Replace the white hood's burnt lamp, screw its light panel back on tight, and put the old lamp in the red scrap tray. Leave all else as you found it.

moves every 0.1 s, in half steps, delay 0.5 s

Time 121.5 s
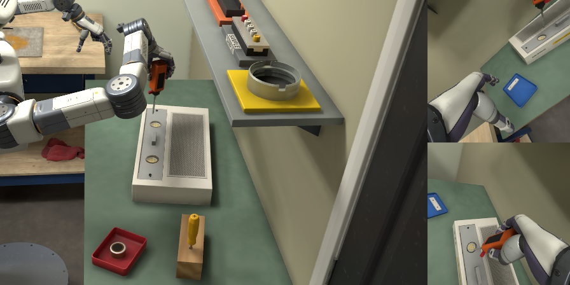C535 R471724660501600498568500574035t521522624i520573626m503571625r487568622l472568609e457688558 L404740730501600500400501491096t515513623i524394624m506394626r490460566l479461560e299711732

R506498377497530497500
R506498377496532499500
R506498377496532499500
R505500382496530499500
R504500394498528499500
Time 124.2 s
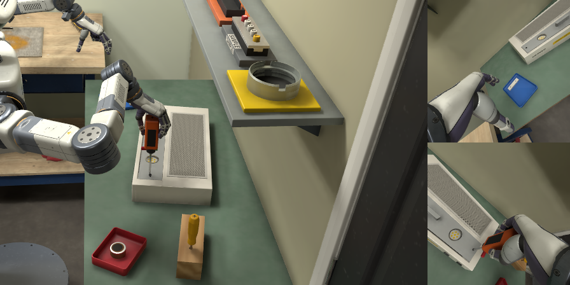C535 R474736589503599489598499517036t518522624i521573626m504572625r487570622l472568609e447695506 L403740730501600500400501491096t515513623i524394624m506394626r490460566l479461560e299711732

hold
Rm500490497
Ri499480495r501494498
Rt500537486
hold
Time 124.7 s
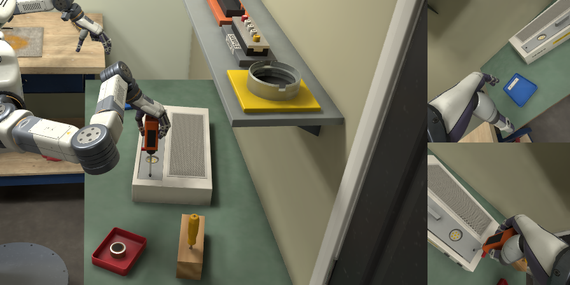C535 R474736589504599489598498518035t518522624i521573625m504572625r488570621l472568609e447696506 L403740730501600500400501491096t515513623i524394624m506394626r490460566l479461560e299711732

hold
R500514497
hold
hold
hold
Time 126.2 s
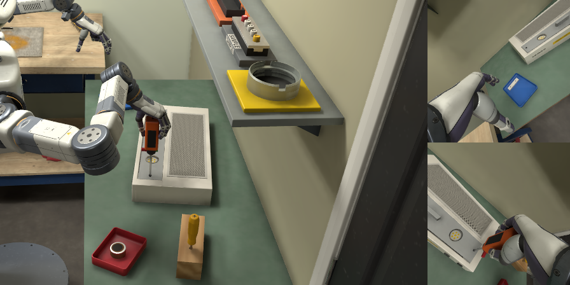C535 R474737589504599489598498518035t519522624i520573626m503572625r488570620l472568609e447696506 L403740730501600500400501491096t515513623i524394624m506394626r490460566l479461560e299711732

hold
hold
R500514497
hold
hold
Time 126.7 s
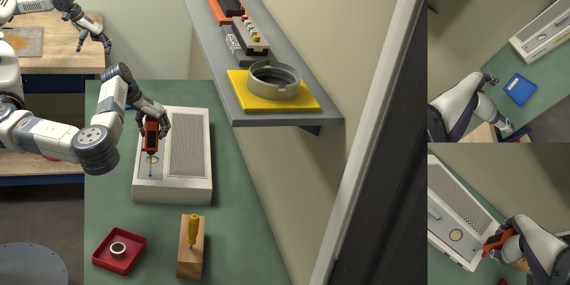C535 R474737589504599489598498518035t519522624i520573626m503572625r488570620l472568609e447696506 L403740730501600500400501491096t515513623i524394624m506394626r490460566l479461560e299711732

Rt501537486r500495499
hold
hold
hold
hold
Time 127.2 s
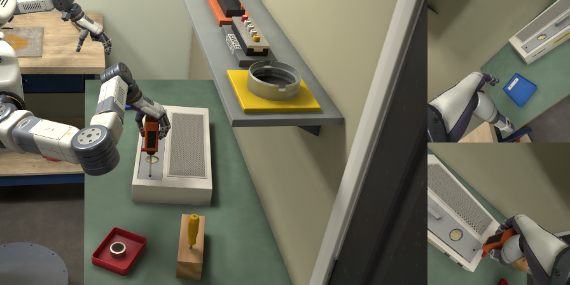C535 R474737589504599490598498518035t519522624i520573626m503572625r488570620l472568609e447696506 L403740730501600500400501491096t515513623i524394624m506394626r490460566l479461560e299711732

hold
R501512498
hold
hold
hold
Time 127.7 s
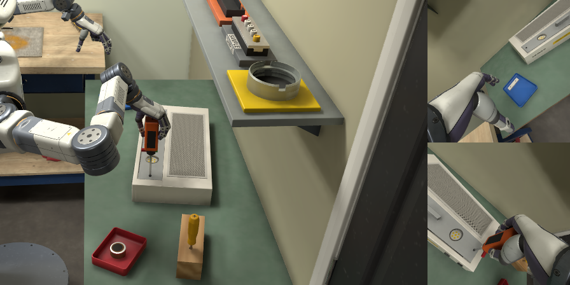C535 R474737589504599489598498518035t519522624i520573626m503572625r488570620l472568609e447696506 L403740730501600500400501491096t515513623i524394624m506394626r490460566l479461560e299711732

R501512496
hold
Rt510537486i499483495m501489497
Rt514538486i499485496r500491498
R502512494499504502500t517538487i499488497r499491498
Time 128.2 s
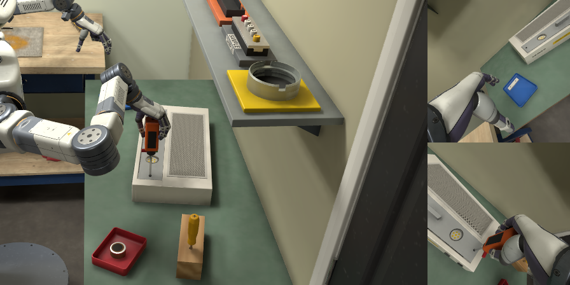C535 R474738589504599489598498518035t517522624i520573626m503572625r488572621l472568609e447696506 L403740730501600500400501491096t515513623i524394624m506394626r490460566l479461560e299711732

R502512494t518538486
hold
Rt519538486
hold
Rt521539486
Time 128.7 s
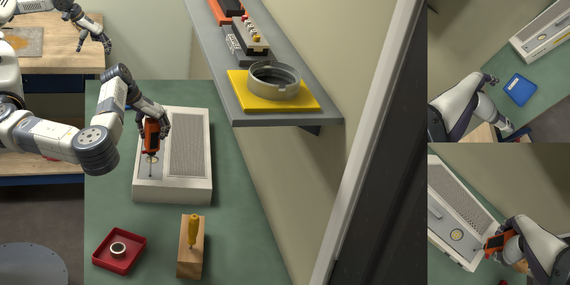C535 R474738589504599489598498520036t508520624i521569625m504573625r489576621l472568609e447696506 L403740730501600500400501491096t515513623i524394624m506394626r490460566l479461560e299711732

hold
R501508496
R501500496
R501494496499506502500
R501492496499502502500
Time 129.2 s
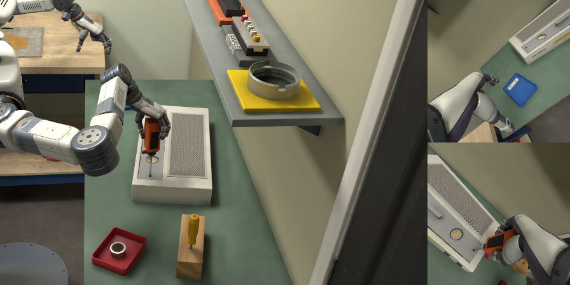C535 R474738589504599489598498521036t510520624i521570625m505573625r489576621l472568609e447696505 L403740730501600500400501491096t515513623i524394624m506394626r490460566l479461560e299711732

R500492497500492500500
R498492499501480498500
R497490497501470498500t518537485i498486496m498490497r498492499
R496492499500464500500t516536486i498484496
R494492501500464500500
R494492501501466498500t512536485i499481495r500493498
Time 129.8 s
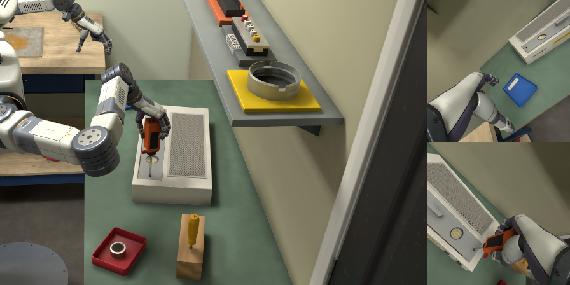C535 R474737589503599488598499522036t512520624i522570625m505573625r489576621l472568609e446696505 L403740730500600500400500491096t515513623i524394624m506394626r490460566l479461560e299711732

R494492501501468498500t509536485i500479494
R494492501501470498500t506534486r501495499
R493492502500472500500
R494492501500474500500t500532488i500477494m501492498r501497500e487500487
R494492501500480500500t497532488r500497500
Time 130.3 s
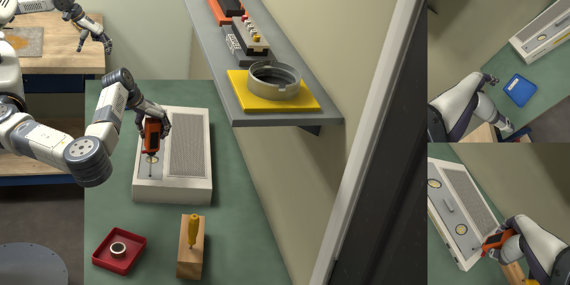C535 R474737588506599490589500545036t521522624i520573626m503573625r487572621l472568609e442700498 L404740730500600500400500491096t515513623i524394624m506394626r490460566l479461560e299711732

Rt493530489i501476494r500499501
Rt491529489
Rt491529490i502477494r501498500
R500498500t491528490m501493497
R500494500t491528491i501478495
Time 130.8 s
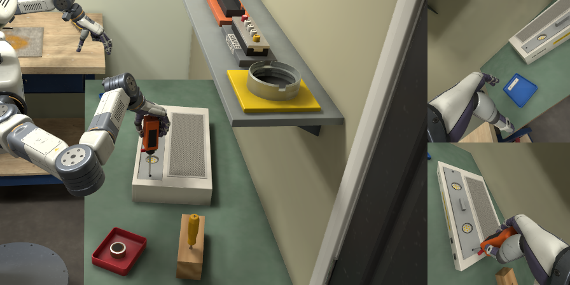C535 R473736588509599492572499569031t532526623i519575626m502570625r487565620l472568609e439702493 L403740730500600500400500491096t515513623i524394624m506394626r490460566l479461560e299711732

R500480500
R501464498t491529490
R507442488500504500500
R517430473500512500500t492530489i501481495m501493497
R536444447500524500500
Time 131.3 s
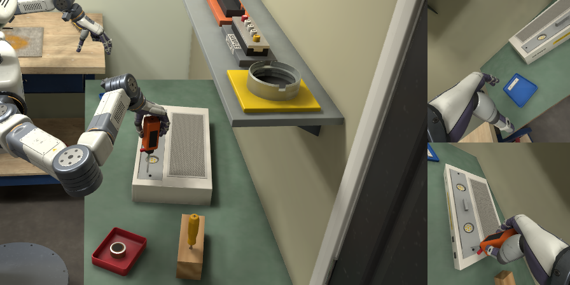C535 R473736588509599493569499572033t528525624i520575626m503570626r488566621l472568609e438702493 L403740730500600500400500491096t515513623i524394624m506394626r490460566l479461560e299711732

R554470423498534499500
R565492409500540500500t495533488i500481495m501492497
R568498406500542500500t495535487i500480495e473510473
R568498406500542500500e475506477
R565498409498540499500
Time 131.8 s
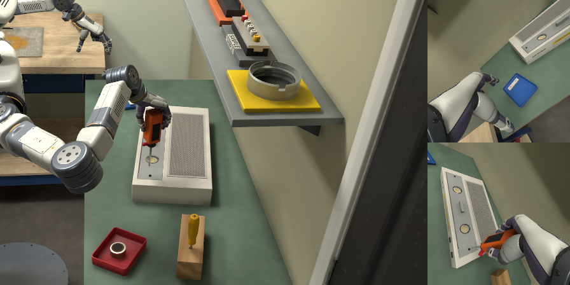C535 R474727586509599493571499570035t523523624i520574626m503571626r488568621l472568609e438700493 L403740730501600500400500491096t515513623i524394624m506394626r490460566l479461560e299711732

R565498409498540499500
R567498407498542499500
R568498406498542499500
R565500409498540499500
R555510421500536500500
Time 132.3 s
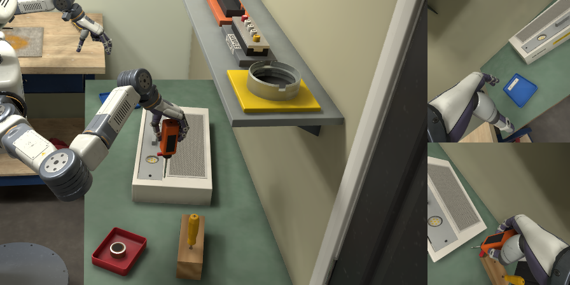C535 R488723567506599491588499547035t520522624i520573625m504572626r488569622l472568609e432702487 L403740730501600500400501491096t515513623i524394624m506394626r490460566l479461560e299711732

R543522439500528500500t497536487m500490497r501492497
R525534466498516499500
R510536488498506499500
R500526500t497535487r501493498
hold
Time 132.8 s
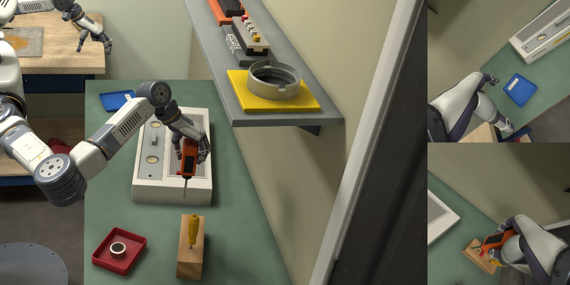C535 R504723545503599489599499514035t520522624i521573625m504572626r488570622l472568609e430704485 L403740730501600500400501491096t515513623i524394624m506394626r490460566l479461560e299711732

hold
hold
hold
R499508502496500499500
R499520502493498499500
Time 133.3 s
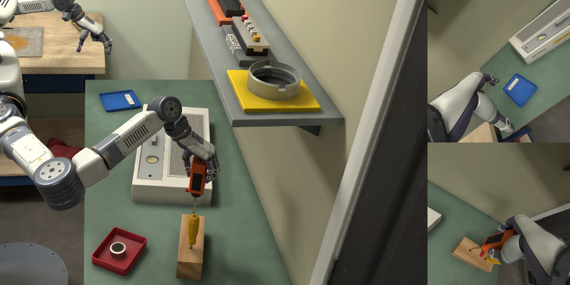C535 R512731534500599488600499498035t520522624i521573625m503572626r488570621l472568609e429706484 L403740730501600500400500491096t515513623i524394624m506394626r490460566l479461560e299711732

R499528504490498500500
R500526503
R500522503496500499500
R500520500
R497518500
R497518500
